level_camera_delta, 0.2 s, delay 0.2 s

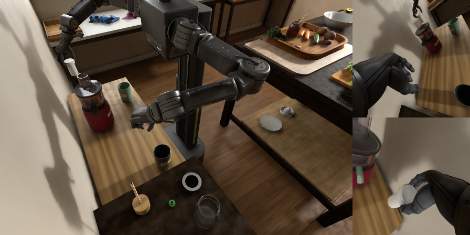R -605 569 965, 0 100 0, -50 -1 -87, 50, tips 13 8 104, 20 70 106, 6 71 105, -8 34 48, -18 34 43. L -115 517 440, -13 99 6, 90 14 -41, 21, tips 12 -16 104, 17 -61 105, 4 -38 98, -8 -34 55, -18 -33 50. Base. Camera 887, 0 73 68, 100 0 0

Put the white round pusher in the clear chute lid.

R533385459500486500485t501515498i499493500m500492499r500500500l500500500 L500500500500500500499t500500500i500500500m500500500r500500499l500500500 B500500500
